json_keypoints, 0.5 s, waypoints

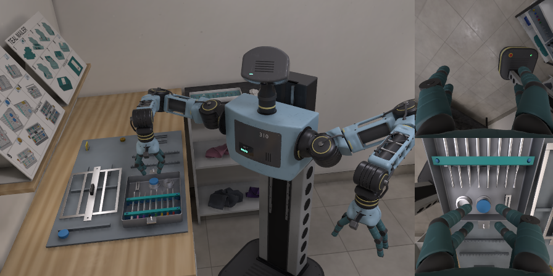R 341 -332 100, 0 0 -100, 70 -71 0, 39, tips 19 -28 131, 19 27 131, -19 28 131, -19 -28 131. L 252 440 111, 0 0 -100, 0 -100 0, 112, tips 19 66 131, 19 -66 131, -19 -66 131, -19 66 131. Base. Camera 1144 681 980, -64 -57 -51, -63 77 -6
{"right": {"points": [341.3, -332.1, 220.1, 320.5, -310.9, 100.2, 362.0, -352.8, 100.0], "thumb": [19.0, -27.7, 131.5], "index": [18.6, 27.4, 131.4], "middle": [-18.6, 27.8, 131.4], "ring": [-18.6, -27.7, 131.1]}, "left": {"points": [252.0, 440.4, 231.1, 251.9, 374.5, 111.2, 251.7, 506.2, 111.1], "thumb": [18.6, 66.1, 131.0], "index": [18.6, -66.1, 131.0], "middle": [-18.6, -66.1, 131.0], "ring": [-18.6, 66.1, 131.0]}, "base": [0.0, 0.0, 0.000]}

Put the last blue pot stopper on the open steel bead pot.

{"right": {"points": [341.2, -331.9, 219.9, 320.6, -310.9, 99.9, 361.9, -352.7, 99.9], "thumb": [19.1, -26.9, 131.5], "index": [18.6, 26.9, 131.6], "middle": [-18.6, 27.2, 131.5], "ring": [-18.6, -27.2, 131.2]}, "left": {"points": [252.0, 440.5, 231.0, 251.9, 374.5, 111.1, 251.8, 506.2, 110.9]}, "base": [12.8, -3.1, 0.187]}
